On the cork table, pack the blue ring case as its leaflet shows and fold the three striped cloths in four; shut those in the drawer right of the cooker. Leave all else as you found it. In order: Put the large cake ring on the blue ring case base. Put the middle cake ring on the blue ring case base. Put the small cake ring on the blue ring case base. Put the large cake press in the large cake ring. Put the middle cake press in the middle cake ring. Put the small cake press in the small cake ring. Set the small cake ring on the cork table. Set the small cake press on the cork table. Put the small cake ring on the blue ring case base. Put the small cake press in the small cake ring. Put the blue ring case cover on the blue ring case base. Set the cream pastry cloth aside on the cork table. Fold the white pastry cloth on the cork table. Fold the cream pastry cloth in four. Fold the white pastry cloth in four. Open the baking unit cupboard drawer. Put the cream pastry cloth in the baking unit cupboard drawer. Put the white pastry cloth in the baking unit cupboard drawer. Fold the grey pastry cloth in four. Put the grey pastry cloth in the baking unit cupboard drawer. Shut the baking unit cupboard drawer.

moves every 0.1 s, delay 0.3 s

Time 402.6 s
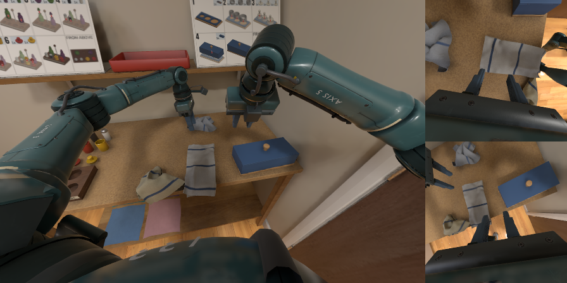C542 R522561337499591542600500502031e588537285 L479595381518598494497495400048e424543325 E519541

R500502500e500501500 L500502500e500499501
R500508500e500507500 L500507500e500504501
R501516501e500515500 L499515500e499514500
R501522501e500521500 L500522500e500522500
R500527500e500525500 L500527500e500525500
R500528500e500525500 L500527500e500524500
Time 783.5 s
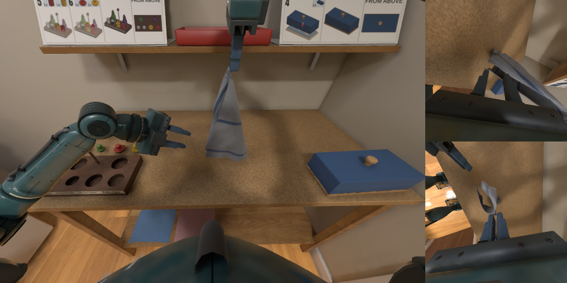C542 R513524343500598521501479598006e574495294 L482573333571559539538421548032e389577274 E500541

L503505498488493490497
L504504499488493489500
L504505499488494489500
L503505499488494490500
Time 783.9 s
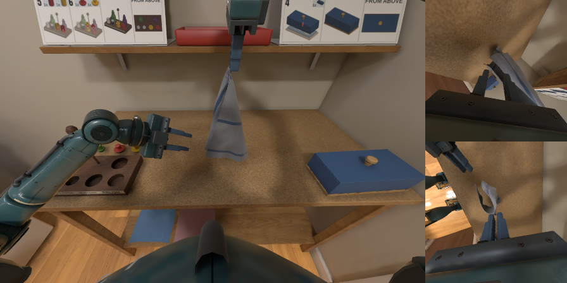C542 R513524343500598521501479598006e574495294 L484575332576554537521427565032e390581271 E500541

L503505499487495490500e500505494
L503505498487495490500
L503506498487495490500
L503505499486495490500
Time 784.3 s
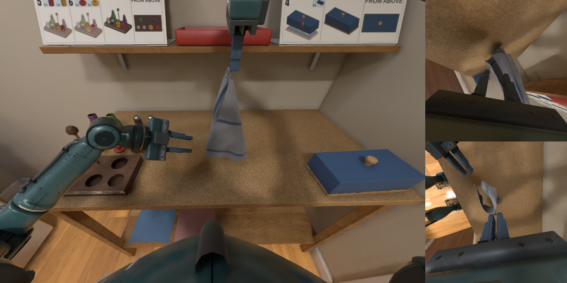C542 R513524343500598521501479598006e574495294 L486577331581548534501441581029e391585268 E500541

L503505499486495490500
L503505499487495490500
L503506499487495490500
L503506499486495491500
